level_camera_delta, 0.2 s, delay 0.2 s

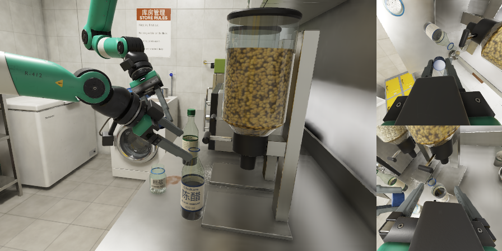R -9 196 536, 69 59 42, 26 35 -90, 80. L -65 165 618, 43 78 -45, 87 -49 -2, 30. Base. Camera 431, 1 27 96, 100 -3 0

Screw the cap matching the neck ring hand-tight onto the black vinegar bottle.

R492581516466465484500 L501495502496495501470 B500500500
